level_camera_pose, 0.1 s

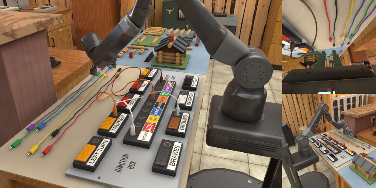R -140 428 1113, 21 65 73, -95 -3 31, 21. Base. Camera 532, 0 46 89, 100 0 0
R465607528521565573405497531021 B500500500

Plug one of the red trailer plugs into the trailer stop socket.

R464615534522564573404500528021
